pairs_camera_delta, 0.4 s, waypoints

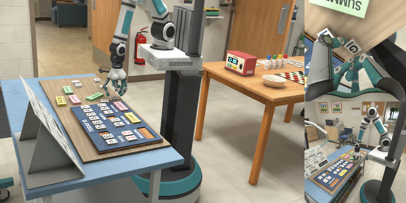R -201 -47 1783, -7 93 37, 93 -7 35, 51, tips 0 -47 147, -20 7 93, 16 22 146, -15 21 146, 13 4 122. Base. Camera 684, 7 -93 -37

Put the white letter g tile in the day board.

position x=-2 y=+20 z=+8 grip=+1 index index_x=+0 index_y=+0 index_z=+0 middle middle_x=+0 middle_y=+0 middle_z=+0 ring ring_x=+1 ring_y=+1 ring_z=+0 little little_x=+1 little_y=+1 little_z=-1
